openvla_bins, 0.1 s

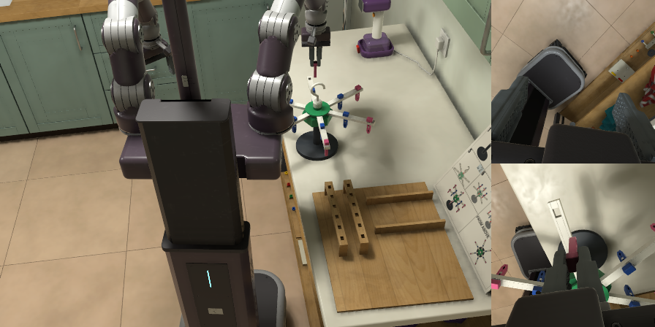R 241 -352 1973, 7 74 67, 100 -2 -8, 13. L -299 -302 1960, 7 73 68, 81 -44 38, 94. Base. Camera 1363, -7 -73 -68

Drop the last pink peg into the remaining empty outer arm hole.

125 128 136 128 125 125 0 128 128 128 128 128 128 255 128 128 128
